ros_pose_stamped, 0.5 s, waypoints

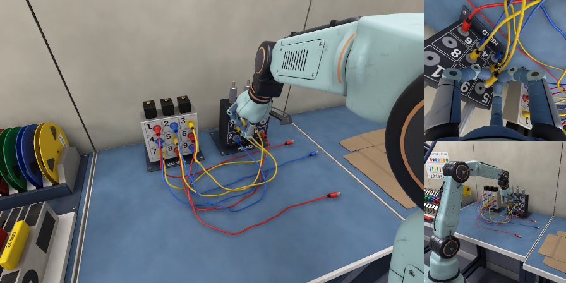R 553 -69 131, 45 1 -89, -22 97 -10, 9, tips 0 -16 134, 9 7 131, -5 8 131. Base. Head -18 38. Camera 76 183 488, 75 -24 -62, -31 -95 0
pose: {position: {x: 0.5532, y: -0.0686, z: 0.1310}, orientation: {x: -0.117, y: 0.966, z: -0.023, w: 0.230}}
gripper: {position: 0.0087}
thumb: {thumb_x: 0.0000, thumb_y: -0.0157, thumb_z: 0.1339}
index: {index_x: 0.0090, index_y: 0.0074, index_z: 0.1313}
middle: {middle_x: -0.0052, middle_y: 0.0082, middle_z: 0.1310}
base: {forward: 0.0000, left: 0.0000, turn_left: 0.000}
head: {pan: -0.314, tilt: 0.664}

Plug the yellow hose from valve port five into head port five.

pose: {position: {x: 0.5677, y: -0.0705, z: 0.1310}, orientation: {x: -0.151, y: 0.959, z: -0.033, w: 0.238}}
gripper: {position: 0.0000}
thumb: {thumb_x: 0.0000, thumb_y: -0.0061, thumb_z: 0.1285}
index: {index_x: 0.0043, index_y: 0.0022, index_z: 0.1274}
middle: {middle_x: -0.0023, middle_y: 0.0011, middle_z: 0.1271}
base: {forward: 0.0001, left: 0.0000, turn_left: 0.000}
